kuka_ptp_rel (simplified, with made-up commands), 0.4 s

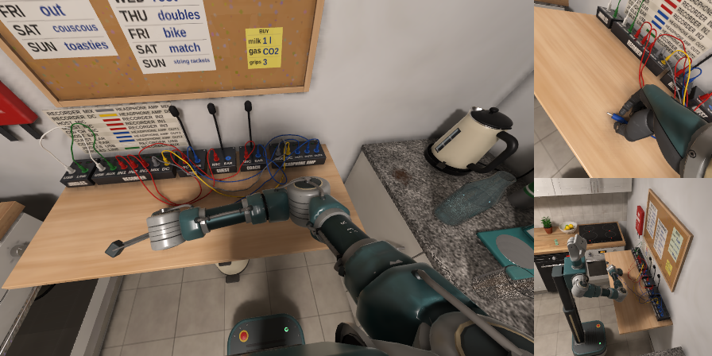R joints 60 -2 -94 95 25 -72 82, 401 273 940, -7 16 -98, 91 42 0, 6, tips 15 32 124, 15 62 125, 6 44 74, -10 41 66, -21 39 60. Torso joints 813. Base. Head -7 52. Camera 129 -10 1528, 62 -7 -78, -12 -99 0

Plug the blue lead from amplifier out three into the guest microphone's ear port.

PTP_REL {A1 -0.25, A2 0.01, A3 -0.17, A4 -0.38, A5 -0.23, A6 0.39, A7 -0.03}
GRIP(7.0)
SET_thumb({thumb_x -1.0, thumb_y -0.5, thumb_z 0.9})
